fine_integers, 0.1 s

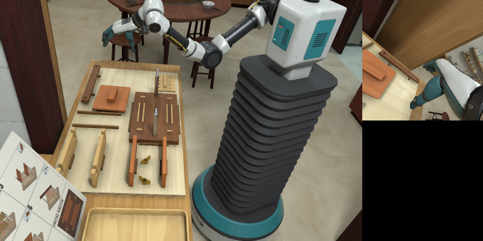R 631 -309 208, 5 -27 -96, 91 -38 16, 96, tips 15 -12 123, 21 106 124, 4 106 125, -13 107 122, -28 104 102. Base. Camera 936 815 777, -38 -67 -63, -90 42 10
63140,-30937,20772,24123,15759,-1485,9600,1502,-1207,12306,2109,10566,12423,397,10634,12532,-1253,10671,12162,-2814,10439,10221,0,0,0

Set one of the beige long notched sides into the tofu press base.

62480,-30351,21933,23186,16166,-3385,9600,1492,-1200,12307,2112,10562,12425,393,10631,12533,-1256,10666,12164,-2815,10434,10224,0,-1,0
